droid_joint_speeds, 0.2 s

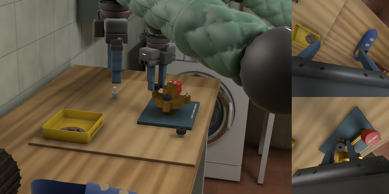R joints -45 110 47 124 102 -83 -78, 606 -401 97, 0 0 -100, -81 -59 0, 34. L joints 107 21 -87 92 -74 98 -108, 764 -57 247, 0 0 -100, 0 100 0, 110. Torso joints 563. Camera 854 987 553, -15 -93 -33, -99 14 4

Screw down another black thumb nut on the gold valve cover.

[-0.01, -0.01, 0.02, 0.01, -0.02, -0.01, -2.03, 0.69, 0.00, 0.00, 0.00, 0.00, 0.00, 0.00, 0.00, 0.00, 0.002]
